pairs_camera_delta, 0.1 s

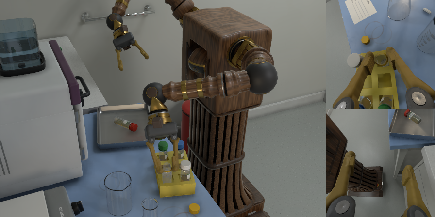R -123 -195 1541, 41 86 -30, -91 42 -3, 100. L 11 162 1026, 16 96 -21, -97 12 -21, 25. Camera 763, 1 -85 -53

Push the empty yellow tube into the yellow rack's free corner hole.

R: position x=+0 y=+0 z=+0 rotation rx=+0.0 ry=+0.0 rz=+0.1 | L: position x=-32 y=-8 z=+13 rotation rx=+0.0 ry=+10.6 rz=+6.6 grip=-24
